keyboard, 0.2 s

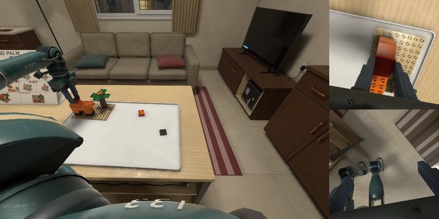R 425 223 83, 0 100 0, 86 0 -51, 110. L -441 385 522, 0 100 0, 9 0 100, 31. Base. Head 31 41. Camera 495, 0 66 75, 100 0 0

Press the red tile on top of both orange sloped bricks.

L> f1 x30
